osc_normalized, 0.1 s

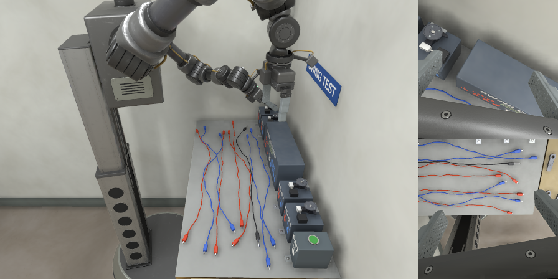R 442 -327 1241, 0 0 -100, 0 -100 0, 110. L 602 72 1042, 74 0 -67, 7 -100 7, 110. Base. Camera 146 -963 1590, 13 82 -56, 98 -18 -3

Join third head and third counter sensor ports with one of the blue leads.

[0.000, 0.000, 0.000, 0.000, 0.000, 0.000, -1.00, -0.056, 0.154, -0.142, -0.022, 0.070, 0.189, -1.00, 0.000, 0.000, 0.000]
